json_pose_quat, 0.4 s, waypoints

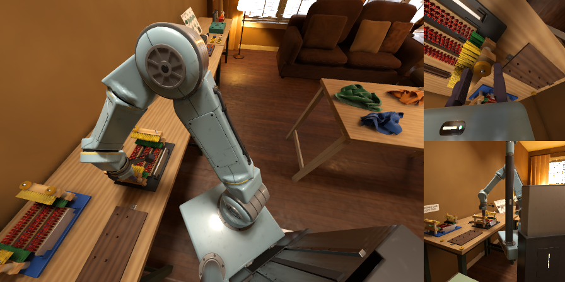R 328 318 942, 0 0 -100, -99 -14 0, 41. Camera 4 150 1463, 52 -28 -81, -47 -88 0
{"arm": {"position": [0.328, 0.318, 0.942], "rotation": [0.001, -0.755, 0.656, -0.001], "gripper": 0.041}}

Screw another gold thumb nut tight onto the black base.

{"arm": {"position": [0.336, 0.305, 0.942], "rotation": [0.002, -0.960, 0.279, -0.001]}}
